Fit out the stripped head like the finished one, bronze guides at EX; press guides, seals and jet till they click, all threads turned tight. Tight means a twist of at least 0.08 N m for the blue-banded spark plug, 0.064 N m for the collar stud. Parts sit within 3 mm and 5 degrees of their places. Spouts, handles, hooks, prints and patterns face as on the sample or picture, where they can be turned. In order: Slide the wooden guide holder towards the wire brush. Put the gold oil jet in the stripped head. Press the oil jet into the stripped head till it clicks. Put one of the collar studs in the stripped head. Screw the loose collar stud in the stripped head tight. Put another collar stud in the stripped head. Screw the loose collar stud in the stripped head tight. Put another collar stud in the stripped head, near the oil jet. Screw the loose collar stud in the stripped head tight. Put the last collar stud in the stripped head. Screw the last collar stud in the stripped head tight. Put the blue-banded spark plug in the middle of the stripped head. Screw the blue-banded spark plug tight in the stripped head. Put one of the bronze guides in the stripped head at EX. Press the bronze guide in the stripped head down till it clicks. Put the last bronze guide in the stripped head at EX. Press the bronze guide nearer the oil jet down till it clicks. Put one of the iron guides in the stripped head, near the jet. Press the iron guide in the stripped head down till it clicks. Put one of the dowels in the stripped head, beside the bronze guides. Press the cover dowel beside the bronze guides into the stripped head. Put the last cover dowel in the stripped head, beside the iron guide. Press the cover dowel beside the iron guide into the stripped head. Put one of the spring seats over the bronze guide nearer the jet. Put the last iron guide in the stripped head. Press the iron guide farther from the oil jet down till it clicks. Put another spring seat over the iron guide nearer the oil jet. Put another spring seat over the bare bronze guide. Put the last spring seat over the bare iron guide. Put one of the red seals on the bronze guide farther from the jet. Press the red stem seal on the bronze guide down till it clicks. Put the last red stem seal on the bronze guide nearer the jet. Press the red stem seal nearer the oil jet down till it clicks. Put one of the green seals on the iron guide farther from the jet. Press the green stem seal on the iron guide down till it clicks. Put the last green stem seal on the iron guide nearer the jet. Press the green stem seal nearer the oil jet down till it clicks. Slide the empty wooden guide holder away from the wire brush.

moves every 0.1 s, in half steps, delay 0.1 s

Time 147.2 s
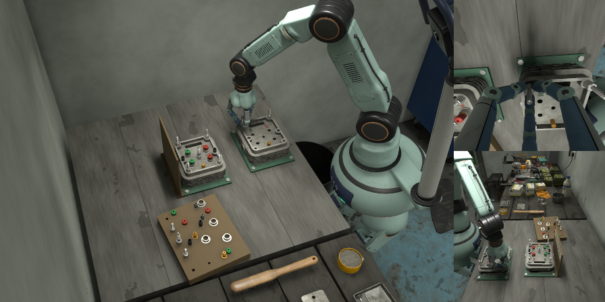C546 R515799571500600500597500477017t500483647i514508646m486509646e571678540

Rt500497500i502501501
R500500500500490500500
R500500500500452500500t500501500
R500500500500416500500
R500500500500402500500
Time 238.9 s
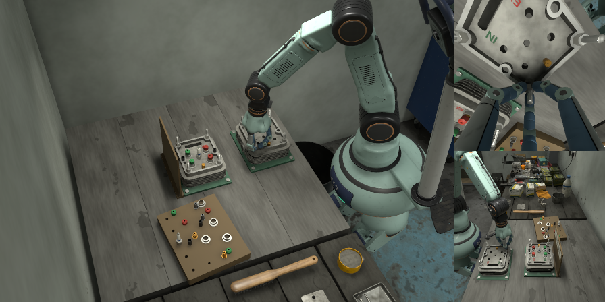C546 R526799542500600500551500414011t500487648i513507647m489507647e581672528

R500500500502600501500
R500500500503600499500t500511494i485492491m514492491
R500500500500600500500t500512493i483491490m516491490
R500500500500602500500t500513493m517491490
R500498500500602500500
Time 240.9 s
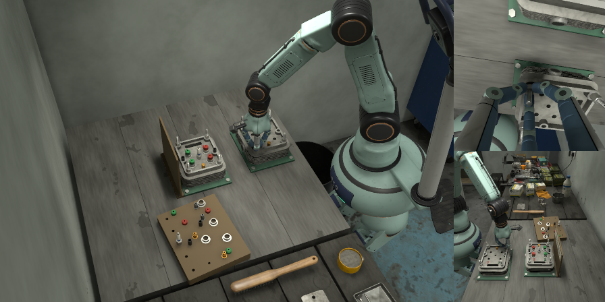C546 R526800542500600500512500599009t500488646i511507646m489506647e581672528

R498500499503600499500
R498500499500602500500
R497500501500602500500
R499500502500598500500t500509496i489493494m513494493
R498500499500580500500t500503499i497498499m504498499
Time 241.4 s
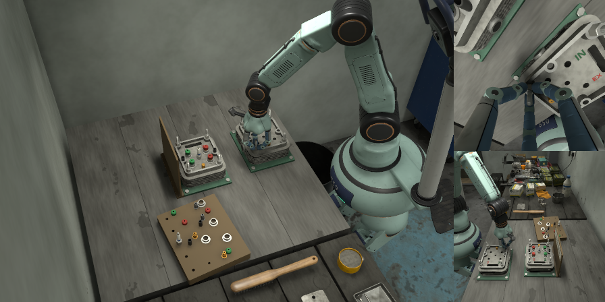C546 R526800542500600500588500547009t500488646i511507646m490506647e581672528

R498500499500558500500t500499500i501501500m499501500
R500500500500530500500t500497500i502502500m497501500
Rt500494499i504502499m494503499
R500500500t500492499i506503499m493503499
Rt500495500i505502500
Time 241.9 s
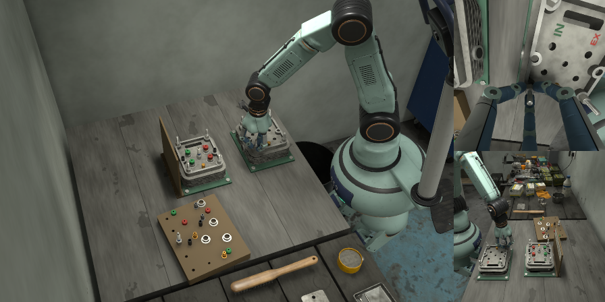C546 R526800542500600499600500504015t500485646i514508647m487508647e581672528

Ri503501500m497501500
R500500500500490500500
R500500500500454500500
R500500500500416500500
R500500500500400500500
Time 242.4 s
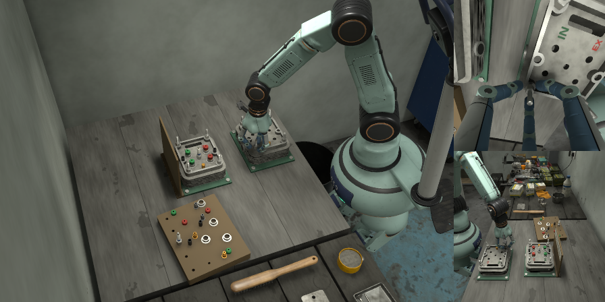C546 R526799542500600500598500519025t500480646i518510646m482510646e581672528

R500500500500400500500m501500500
R500500500500400500500
R500500500499398502500
R500500500497398501500
R499500502498400499500
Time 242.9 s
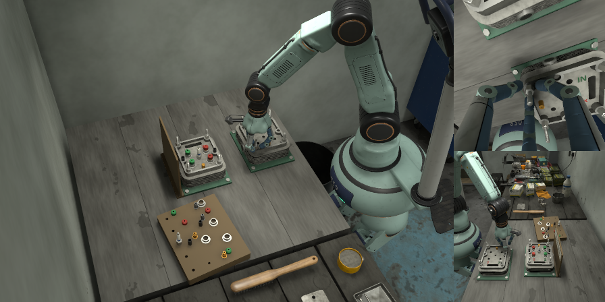C546 R526800542500600500540500592025t500480646i518510646m482510646e581672528

R499500502500400500500
R500500500500398500500
R501500498500398500500
R500500500499398502500
R500500500497400501500
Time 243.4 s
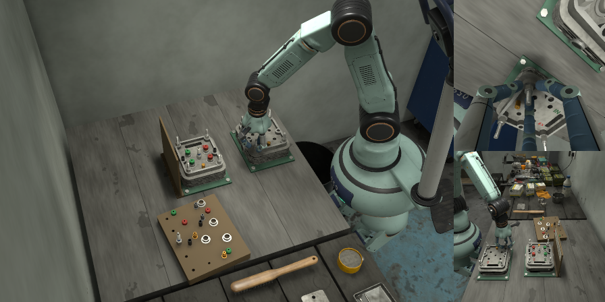C546 R526799542500600500448500585025t500480646i518510646m482510646e581672528

R500500500498398499500
R500500500500398500500
R500500500500400500500
R500500500500400500500
R500500500500398500500
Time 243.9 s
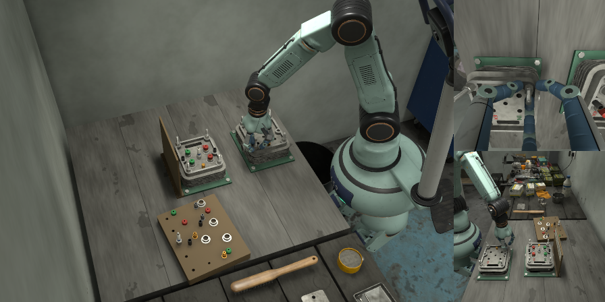C546 R526799542500600500400500506025t500480646i518510646m482510646e581672528

R500500500500400500500
R500500500498400499500
R500500500498400499500
R500500500499400502500
R500500500499398502500
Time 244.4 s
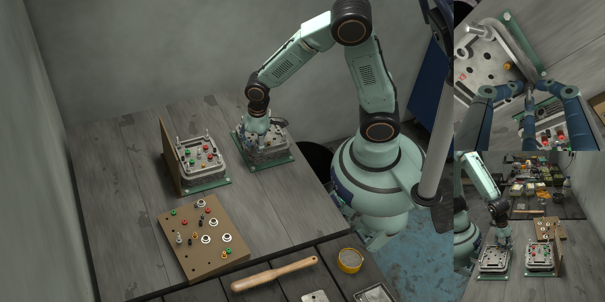C546 R525799542501600500439500421025t500480646i518510646m482510646e581672528

R500500500500400500500
R500500500500400500500
R500500500500402500500t500505500i497498500m504498500
R500500500500420500500
R500500500500442500500t500505500i497498500m504498500
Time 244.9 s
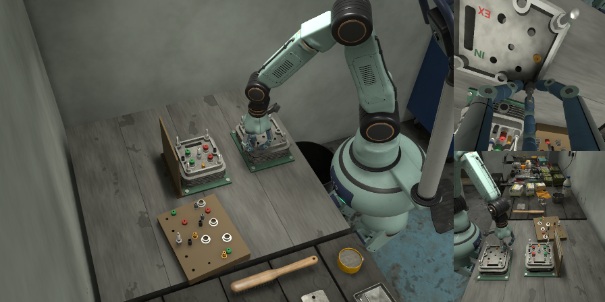C546 R526799542500600500529500404024t500481646i518510646m483510646e581672528

R500500500500470500500t500505500i496498500m504497500
Rt500505500m504497500
Rt500505500i496498500m504497500
Rt500499500i496498500m504497500
R500500500500510500500t500505497i494497497m506497496
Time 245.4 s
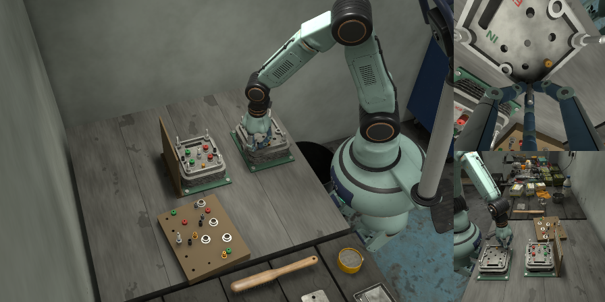C546 R525799542500600501553500415012t500487647i514508647m488507647e581672528

R500502500500548500500t500511494i487493492m513492491
R500502500500588500500t500517491i481489487m519489486
R500500500500604500500
R500500500500604500500
R500500500500606500500
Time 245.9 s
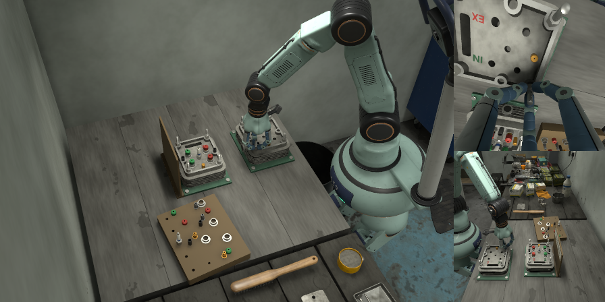C546 R525800542500600500501500400009t500488646i512506646m490506646e581672528

R501500498500606500500
R501500498501606498500
R501500498501606498500
R501500498500606500500
R499500497500606500500
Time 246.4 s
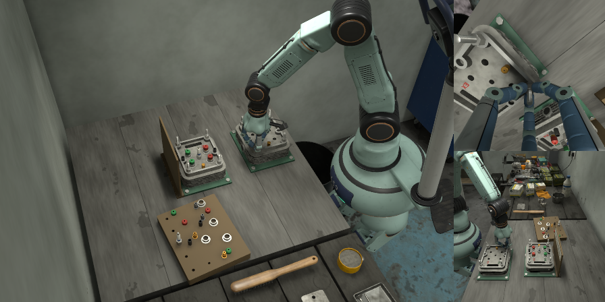C546 R526800542500600500416500446008t500488646i511506646m490505646e581672528

R499500497500604500500
R499500497502606501500
R498500499503606499500
R498498499500606500500
R498500499500606500500
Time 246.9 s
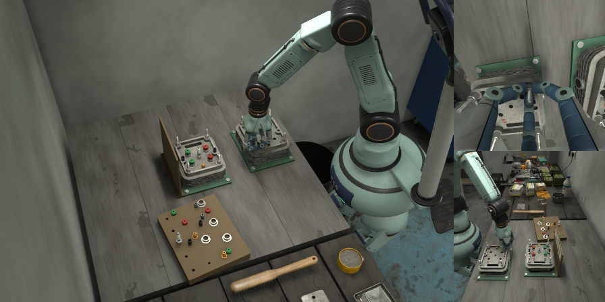C546 R526800542500600500409500542008t500488646i511506645m490505646e581672528

R498500499500604500500
R498498499502604501500
R498500499502606501500
R498500499500606500500
R497500501500606500500i484489489
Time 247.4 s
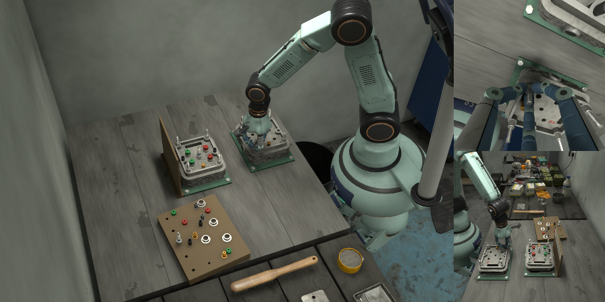C546 R526800542500600500487500599008t500488646i511507645m489505646e581672528

R497500501502606501500
R498500499502606501500
R497500501500606500500
R497500501500606500500
R497500501501606498500i481491488m516487488
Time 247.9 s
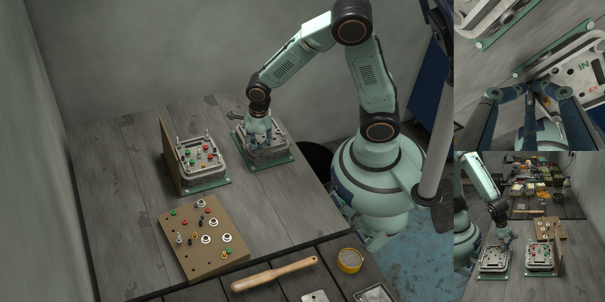C546 R526800542500600500577500564009t500488646i513505646m491507646e581672528

R497500503501596498500
R498500506502558501500i477495488m512483489
R500500504502520501500
Ri479499489m513479488
hold
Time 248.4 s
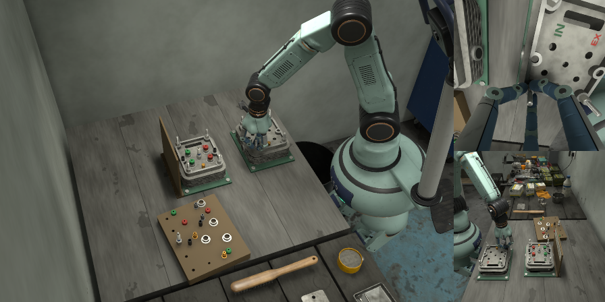C546 R526800542500600500600500504010t500488646i513501645m492511646e581672528

Rt500511494i485499493m510485492
R500498500t500503498i495500498m503496498
Rt500499500i501500500m499501500
Rt500497500i503501500m497502500
Rt500494500i504503500m495502500
Rt500491500i506508501m492501500
Rt500494500i503508501m493499500
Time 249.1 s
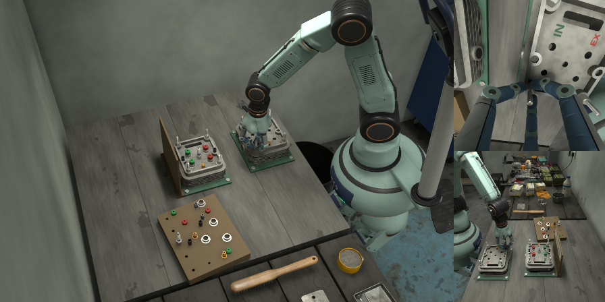C546 R526800542500600500600500504018t500483646i517503645m488513646e581672528

Ri501506501
hold
hold
R500500500500456500500t500501500i499500500m500499500
R500500500498410499500t500505499i494497498m505496498
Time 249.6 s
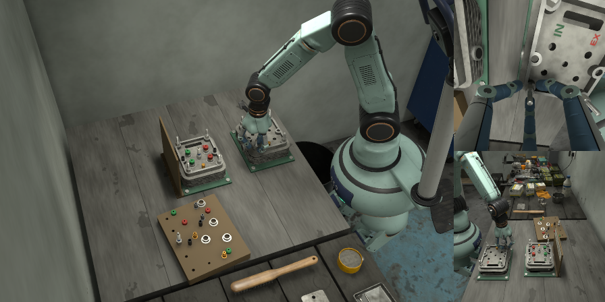C546 R526800542500600500600500509027t500479646i519510646m482511646e581672528

R500500500498394499500t500500501i499500500m499500500
R500500500499394502500t500505498i493497497m506496497
R500500500499394502500t500498500i502502501m498501501
R500500500500394500500t500498500
R500500500500394500500
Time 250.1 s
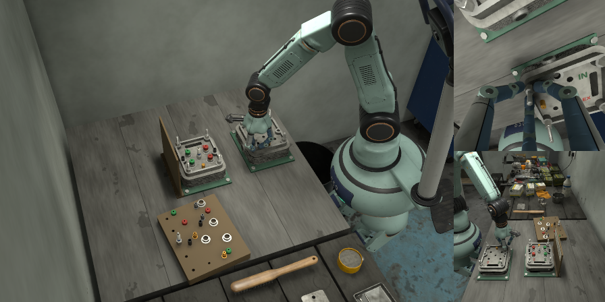C546 R526800542500600500546500589020t500482646i515509645m485509645e581672528

R500500500498394499500i502501501
R500500500498394499500
R499500502500392500500
R500500500499392502500
R500500500497394501500
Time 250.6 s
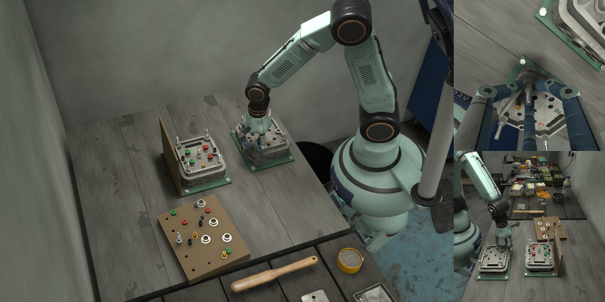C546 R526800542500600500448500586025t500479646i518510647m483510646e581672528

R500500500498394499500
R500502500500394500500
R500502500500394500500
R500500500500392500500
R500500500500392500500
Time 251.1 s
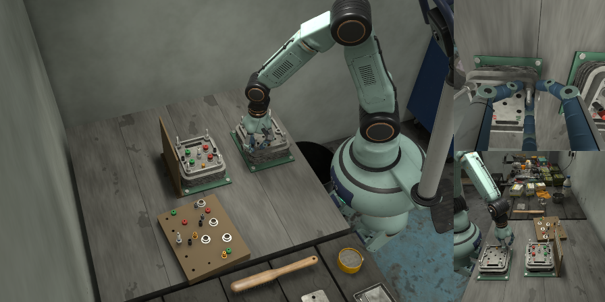C546 R526800542500600500400500502025t500479646i518510647m483510646e580672528

R500500500500392500500
R500500500498394499500
R500500500497394501500
R500500500499392502500
R500500500500394500500
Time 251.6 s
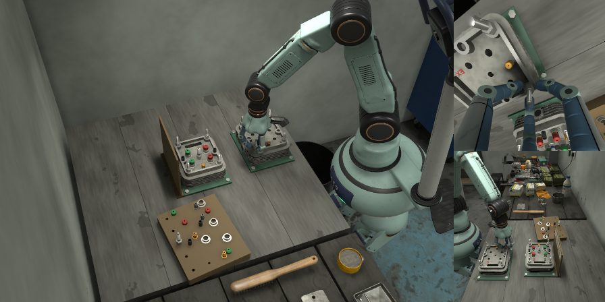C546 R526800542500600500446500416025t500479646i518510647m483510646e581672528

R500500500500392500500
R500500500500396500500t500504500i496497500m503498500
R500500500500416500500
R500500500500440500500t500504500i495497500
R500500500500466500500t500504501i495497500m503498501
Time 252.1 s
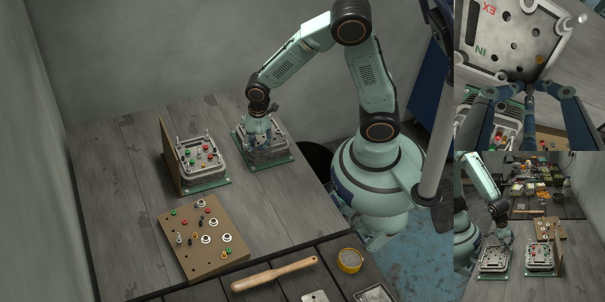C546 R526800542500600500532500405019t500483646i515508647m485509646e581672528

Rt500504501i495498500m503498501
Rt500505500i495497500m504498500
Rt500506499i500500499m505497499
R500500500500508500500t500501499m505497499
R500500500500544500500t500505498i493496497m504497498
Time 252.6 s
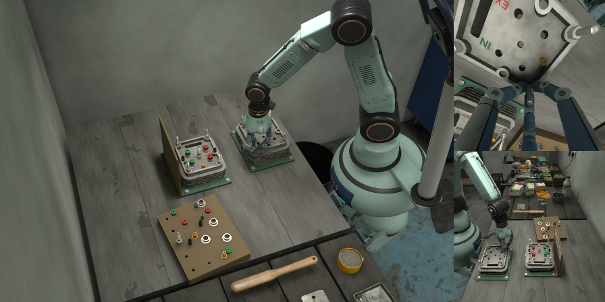C546 R526800542500600500541500409011t500487647i512507647m488507647e581672528

R500500500500582500500t500510495i485491493m511493494
R500500500500600500500t500514493i480490489m515491490
R500500500500602500500t500513493i481492490m512490491
R503500499500604500500t500515492i478494488m512487490
R501500498500604500500t500516491i475496487m512483489
